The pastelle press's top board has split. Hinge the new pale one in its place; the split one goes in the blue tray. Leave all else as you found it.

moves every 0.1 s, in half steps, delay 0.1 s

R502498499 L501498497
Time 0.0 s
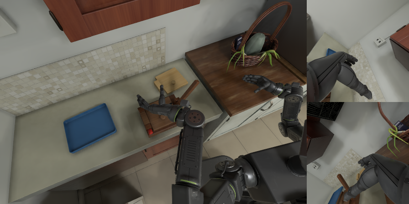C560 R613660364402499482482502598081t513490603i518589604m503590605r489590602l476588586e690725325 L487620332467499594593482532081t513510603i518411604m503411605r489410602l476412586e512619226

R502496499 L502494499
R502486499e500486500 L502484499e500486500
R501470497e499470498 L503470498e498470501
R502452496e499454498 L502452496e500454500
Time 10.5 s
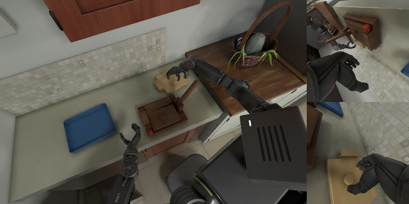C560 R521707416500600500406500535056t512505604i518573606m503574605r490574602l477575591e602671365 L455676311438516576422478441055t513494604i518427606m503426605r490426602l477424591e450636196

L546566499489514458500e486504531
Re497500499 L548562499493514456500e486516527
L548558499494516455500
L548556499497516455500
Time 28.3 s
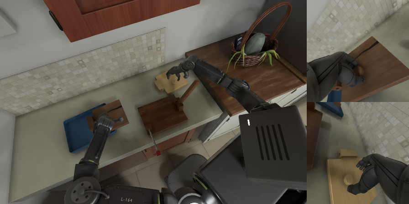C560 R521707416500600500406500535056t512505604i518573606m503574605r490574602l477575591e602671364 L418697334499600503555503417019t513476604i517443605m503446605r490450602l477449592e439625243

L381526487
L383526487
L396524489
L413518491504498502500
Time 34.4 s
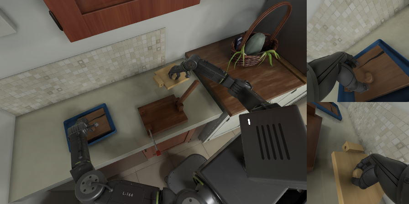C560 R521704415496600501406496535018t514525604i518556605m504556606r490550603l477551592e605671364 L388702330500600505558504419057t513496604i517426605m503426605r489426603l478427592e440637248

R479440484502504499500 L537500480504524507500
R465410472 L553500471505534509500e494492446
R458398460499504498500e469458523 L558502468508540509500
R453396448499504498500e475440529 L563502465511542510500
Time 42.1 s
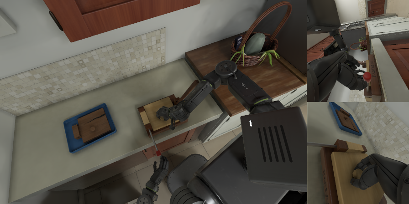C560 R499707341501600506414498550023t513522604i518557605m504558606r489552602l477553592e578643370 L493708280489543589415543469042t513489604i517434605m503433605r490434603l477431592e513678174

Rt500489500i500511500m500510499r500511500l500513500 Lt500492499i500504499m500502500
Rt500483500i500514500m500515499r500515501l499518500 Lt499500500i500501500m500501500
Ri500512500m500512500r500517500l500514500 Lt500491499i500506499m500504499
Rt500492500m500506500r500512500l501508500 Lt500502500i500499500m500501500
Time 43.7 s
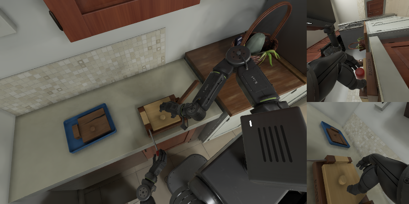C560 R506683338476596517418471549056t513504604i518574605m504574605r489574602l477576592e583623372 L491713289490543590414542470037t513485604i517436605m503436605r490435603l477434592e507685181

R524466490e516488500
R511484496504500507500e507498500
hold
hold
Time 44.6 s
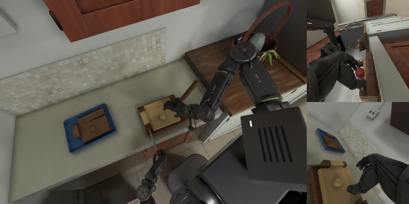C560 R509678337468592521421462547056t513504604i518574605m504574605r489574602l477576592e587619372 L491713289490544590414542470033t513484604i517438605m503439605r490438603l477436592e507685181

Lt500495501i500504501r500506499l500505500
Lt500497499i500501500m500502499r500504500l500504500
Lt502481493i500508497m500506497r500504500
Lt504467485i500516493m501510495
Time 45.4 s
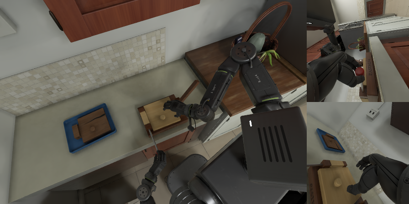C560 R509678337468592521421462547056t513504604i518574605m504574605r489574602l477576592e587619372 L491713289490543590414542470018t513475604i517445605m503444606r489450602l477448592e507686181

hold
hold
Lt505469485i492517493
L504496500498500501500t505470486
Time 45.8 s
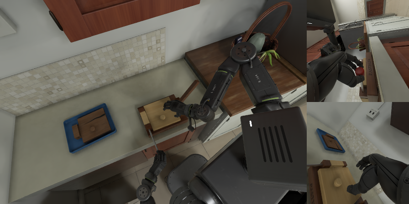C560 R509678337468592521421462547056t513504604i518574605m504574605r489574602l477576592e587619372 L491713289490543590414542470016t512474604i525448605m504444606r490452602l477450592e507686181

L505490501496498500500t505471487m500515494
L506486503493496500500t506471487i497517493m500514494
L505486504492496498500t506472488i499516494m500514495
L503488505494496497500m501513495
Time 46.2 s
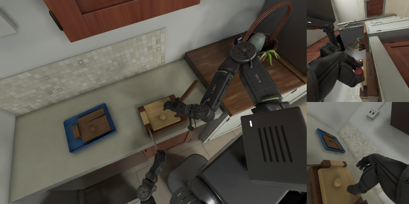C560 R509678337468592521421462547056t513504604i518574605m504574605r489574602l477576592e587619372 L492712290489545589414541469018t512475604i518446605m503445606r490452602l477450592e506685180

L500492507
L498496508t504472488
L497498511
L495498512
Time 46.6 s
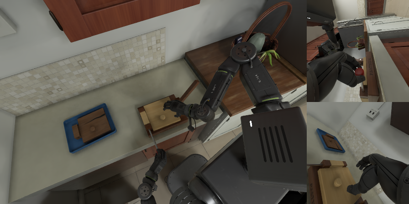C560 R509678337468592521421462547056t513504604i518574605m504574605r489574602l477576592e587619372 L492710291489548587415541466017t514476604i519446605m503445605r490452602l477450592e504684180

L495498512
hold
hold
L500500500
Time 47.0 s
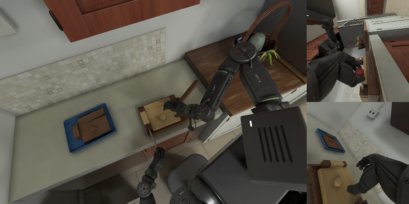C560 R509678337468592521421462547056t513504604i518574605m504574605r489574602l477576592e587619372 L491710293489548587415541466017t514476604i519446605m503445605r490452602l477450592e503685181

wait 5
L500498500
hold
hold
hold
L496500516497500499500
L488502535
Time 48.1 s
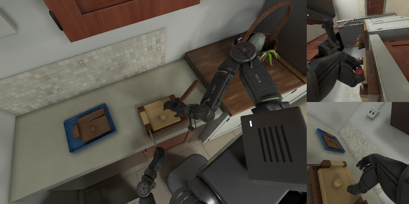C560 R509678337468592521421462547056t513504604i518574605m504574605r489574602l477576592e587619372 L490710293489548587415541467017t514476604i519446605m503445605r490452602l477450592e502686182

L480502556e450526546
L475500568500500500500e446530555
L473498572e448528561
L475498568e454526560
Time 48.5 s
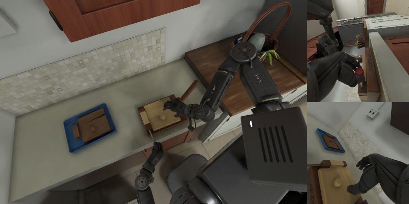C560 R509678337468592521421462547056t513504604i518574605m504574605r489574602l477576592e587619372 L488711301490549587415541467017t514476604i519446605m503445605r490452602l477450592e496689188

L479498554
L486498539500500500500
L492498521
hold
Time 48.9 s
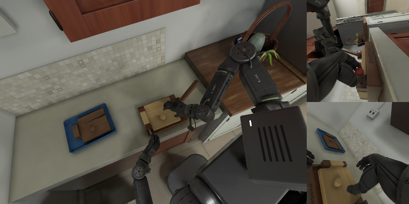C560 R509678337468592521421462547056t513504604i518574605m504574605r489574602l477576592e587619372 L483711312490548587415541467017t514476604i519447605m503445605r490452602l477450592e489693197

hold
hold
L495498519
L487498538
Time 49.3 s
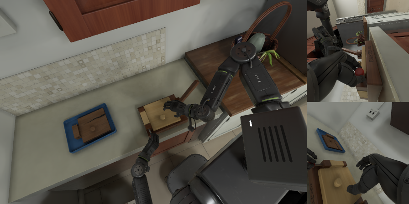C560 R509678337468592521421462547056t513504604i518574605m504574605r489574602l477576592e587619372 L483711313490548587415541467017t514476604i519447605m503445605r490452602l477450592e488694198

L485498546
R503500501 L487500538
L494500522
Lt502472488
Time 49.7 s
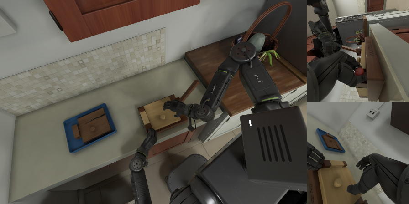C560 R509678337468592521421462547056t513504604i518574605m504574605r489574602l477576592e587619372 L480711320490548587415542467017t514476604i519447605m503445605r490452602l477450592e485696204

L501498502
Lt502471487
hold
L503500501500500500500
hold
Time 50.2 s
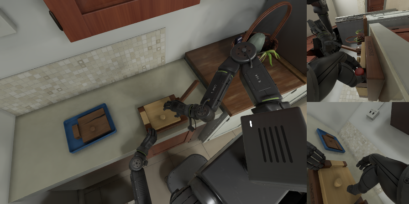C560 R509678337468592521421462547056t513504604i518574605m504574605r489574602l477576592e587619372 L480711320490548587415541467017t514476604i519447605m503445605r490452602l477450592e485696206

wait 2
L501498502501500497500t502475490i498514495m501510497
L501498502502498496500t501489497i499506498m500504499
L501498502501498497500t500501500i500499500m500499500
L499494503499498503500t500501500r500499500l500499500
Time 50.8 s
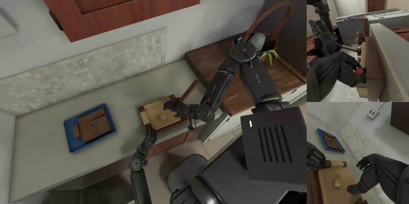C560 R509678337468592521421462547056t513504604i518574605m504574605r489574602l477576592e587619372 L480711320491547588416543468019t514477604i519446605m503445605r490452602l477450592e485697206

L496486500t500501500i500498500m500498500r500497500l500497500
L493476492t500501499i500497500m500498500r500496500l500496500
L496466474t499503499i500495500m500496500r500494500l500494500
L503458454t499510500i499489500m500491500r500489500l499489501
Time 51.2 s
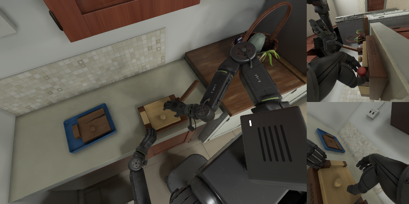C560 R509678337468592521421462547056t513504604i518574605m504574605r489574602l477576592e587619372 L479708320489548587415542467024t514479604i519443605m503443605r489449602l477447592e484696205

L510440434t499513500i499485500m500486500r500485500l498482501
L513420423t499516501i499482501m500483500r500481500l499480499
L512406418t500516500i499482500m500482500r500479500l501483497
L513404423t500515500i499487500m500484500r500484500l502488496
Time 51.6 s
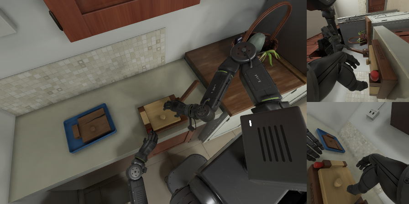C560 R509678337468592521421462547056t513504604i518574605m504574605r489574602l477576592e587619372 L480697309489548587415542467056t513494605i518425606m503427606r489430602l475426592e484690195

L511416436i500492500m500491500r500489500l501491496
L510434450r500493500l500494497e507460457
L508460470i500499500e504474475
Le500486488
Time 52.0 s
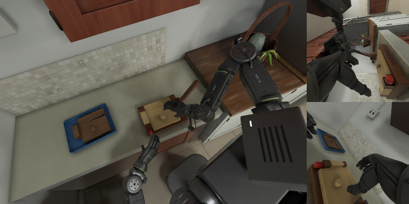C560 R509678337468592521421462547056t513504604i518574605m504574605r489574602l477576592e587619372 L481684298489548587415541467080t513507604i518414605m503415606r489415602l477416588e485681184

hold
hold
hold
hold
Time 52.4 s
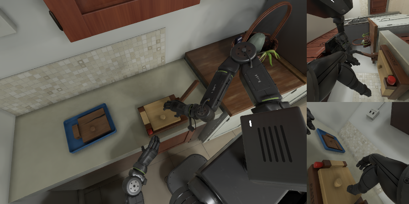C560 R509678337468592521421462547056t513504604i518574605m504574605r489574602l477576592e587619372 L482683297489548587415542467080t513507604i518414605m503415606r489414602l477416588e485679182

hold
hold
hold
hold
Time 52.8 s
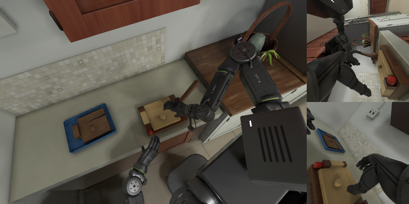C560 R509678337468592521421462547056t513504604i518574605m504574605r489574602l477576592e587619372 L482683297489548587415542467080t513507604i518414605m503415606r489414602l477416588e485679182

done
